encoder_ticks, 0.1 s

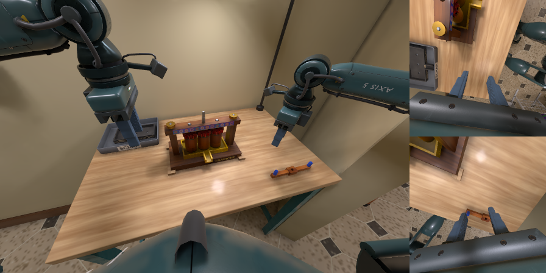R joints 108 59 -100 109 -80 92 3, 430 -273 132, 1 0 -100, 71 -70 0, 46. L joints 119 42 -93 115 -63 96 -8, 366 141 229, 0 0 -100, -99 -15 0, 41. Torso joints 263. Base. Head -4 42. Camera 113 -5 438, 74 -5 -67, -7 -100 0
3275,2724,905,3289,1136,3089,2086,46,3403,2527,994,3352,1326,3140,1958,41,263,0,0,2048,2005,2523

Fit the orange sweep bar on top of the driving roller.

3240,2807,908,3337,1100,3081,1778,46,3405,2530,993,3354,1333,3143,1977,41,263,0,0,2048,2005,2523
